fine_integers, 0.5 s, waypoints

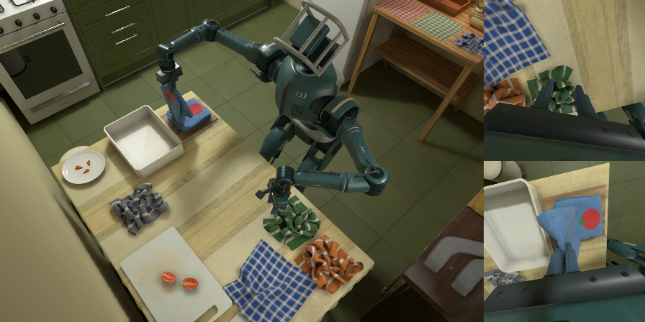R 445 -436 1013, -1 0 -100, -100 -8 1, 6. L 447 288 937, 13 -6 -99, -44 -90 0, 40. Base. Camera 952 732 2180, -36 -45 -82, -79 61 1
44544,-43621,101255,23078,-21283,-101,632,44704,28842,93718,30210,-7066,2244,4046,0,0,0

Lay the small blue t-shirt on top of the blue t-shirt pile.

47581,-43604,97189,22720,-21865,49,400,44712,28845,93710,30209,-7066,2240,4046,-5,0,0
